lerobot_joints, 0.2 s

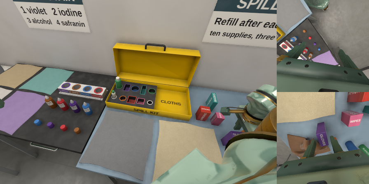R joints 85 132 -114 138 -143 88 -66, 93 -511 96, -13 -15 -98, 78 -63 -1, 48. L joints 108 43 -87 95 145 -126 98, 484 225 319, 0 0 -100, 0 100 0, 110. Torso joints 381. Base. Head -31 46. Camera 120 -42 570, 59 -36 -72, -52 -85 0
{"right_j1.pos": 85.4, "right_j2.pos": 132.2, "right_j3.pos": -113.8, "right_j4.pos": 137.9, "right_j5.pos": -143.1, "right_j6.pos": 87.7, "right_j7.pos": -65.6, "right_grip.pos": 43, "left_j1.pos": 107.9, "left_j2.pos": 43.2, "left_j3.pos": -86.9, "left_j4.pos": 95.2, "left_j5.pos": 144.9, "left_j6.pos": -125.8, "left_j7.pos": 97.6, "left_grip.pos": 100, "t1.pos": 381.4, "forward.pos": 0.0, "left.pos": 0.0, "turn_left.pos": 0.0, "pan.pos": -31.5, "tilt.pos": 45.8}

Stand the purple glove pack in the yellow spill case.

{"right_j1.pos": 85.0, "right_j2.pos": 130.5, "right_j3.pos": -116.9, "right_j4.pos": 136.6, "right_j5.pos": -144.1, "right_j6.pos": 84.2, "right_j7.pos": -62.5, "right_grip.pos": 43, "left_j1.pos": 108.1, "left_j2.pos": 43.3, "left_j3.pos": -87.0, "left_j4.pos": 95.2, "left_j5.pos": 145.1, "left_j6.pos": -125.9, "left_j7.pos": 97.7, "left_grip.pos": 100, "t1.pos": 380.4, "forward.pos": 0.0, "left.pos": 0.0, "turn_left.pos": 0.0, "pan.pos": -31.4, "tilt.pos": 45.9}
